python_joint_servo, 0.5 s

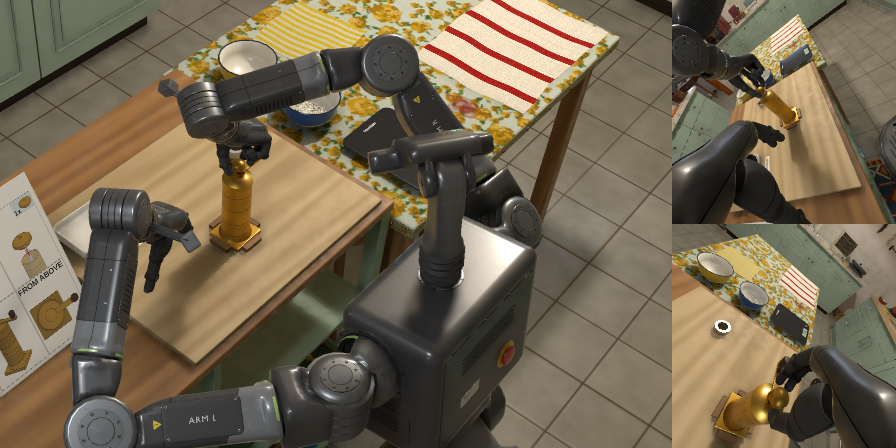R joints 134 3 -122 75 114 -108 147, 509 -102 200, 1 0 -100, -5 -100 0, 29, tips 15 25 124, 24 70 125, 6 69 125, -10 40 66, -21 39 59. L joints 97 56 -59 109 112 -83 -17, 419 168 233, 0 0 -100, -26 97 0, 96, tips 15 12 123, 23 -106 124, 6 -106 125, -10 -40 66, -21 -39 60. Torso joints 196. Base. Camera -418 1008 1571, 37 -58 -72, -78 -61 9
right.servo_j([2.334, 0.058, -2.135, 1.305, 1.982, -1.887, 2.573])
right.gripper.move(0.029)
right.move_thumb(0.015, 0.025, 0.124)
right.move_index(0.024, 0.070, 0.125)
right.move_middle(0.006, 0.069, 0.125)
right.move_ring(-0.010, 0.040, 0.066)
right.move_little(-0.021, 0.039, 0.059)
left.servo_j([1.697, 0.980, -1.029, 1.907, 1.957, -1.455, -0.293])
left.gripper.move(0.096)
left.move_thumb(0.015, 0.012, 0.123)
left.move_index(0.023, -0.106, 0.124)
left.move_middle(0.006, -0.106, 0.125)
left.move_ring(-0.010, -0.040, 0.066)
left.move_little(-0.021, -0.039, 0.060)
torso.move(0.196)
base.move(0.000, 0.000, 0.000)

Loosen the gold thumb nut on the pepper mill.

right.servo_j([2.397, 0.175, -2.095, 1.570, 1.772, -1.687, 2.266])
right.gripper.move(0.005)
right.move_thumb(0.016, 0.039, 0.122)
right.move_index(0.023, 0.061, 0.126)
right.move_middle(0.006, 0.060, 0.124)
right.move_ring(-0.010, 0.040, 0.065)
left.servo_j([1.696, 0.980, -1.030, 1.908, 1.956, -1.454, -0.294])
